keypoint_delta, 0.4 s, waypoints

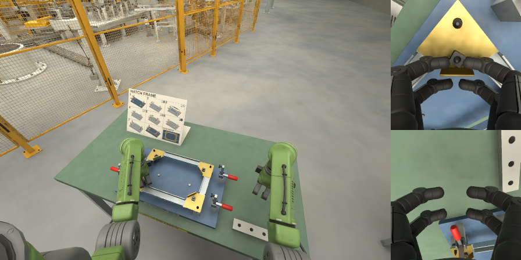R 291 685 323, 0 100 0, -55 -1 -83, 29, tips 18 -23 131, 18 22 130, -18 23 130, -18 -22 130. L -253 747 399, -1 100 -1, -42 0 91, 15, tips 19 16 131, 18 -15 130, -18 -12 129, -18 12 129. Base. Camera 1675, 0 70 71, 100 0 0

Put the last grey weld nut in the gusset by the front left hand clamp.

R499500500499500498504501505t500500500i500501500m500499500r500500500 L499502500502500497499500505t500500499i500500500m500497501r500502501 B500500500
